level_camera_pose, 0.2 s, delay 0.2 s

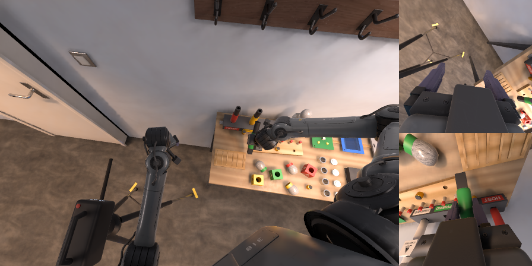R 282 839 278, 5 96 27, -99 0 17, 34. L -150 726 206, -6 99 10, 85 0 53, 94. Base. Camera 967, 0 93 36, 100 0 0
R571710319505596527401500517034 L463682302494599510585500553094 B500500500

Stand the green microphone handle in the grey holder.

R583706328509585551402500518028
